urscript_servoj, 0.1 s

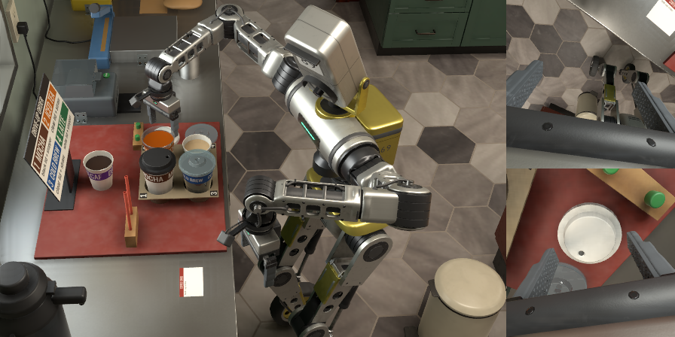R joints 116 80 -121 108 93 -84 2, 380 -398 60, 0 0 -100, 43 -90 0, 84. L joints -22 129 35 102 126 -89 31, 394 314 251, 0 0 -100, 0 -100 0, 110. Torso joints 434. Base. Camera 813 1167 1461, -30 -65 -70, -92 40 3
servoj([2.0233, 1.3907, -2.1073, 1.8927, 1.6182, -1.4637, 0.0355]) # right
rq_move(59) # right
servoj([-0.3834, 2.2479, 0.6063, 1.7795, 2.2023, -1.5526, 0.5364]) # left
rq_move(0) # left
set_torso([0.434])
set_base([0.000, 0.000, 0.0000])

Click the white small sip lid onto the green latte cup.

servoj([2.0070, 1.3912, -2.1126, 1.8957, 1.6083, -1.4441, 0.0390]) # right
set_base([0.000, 0.000, -0.0003])
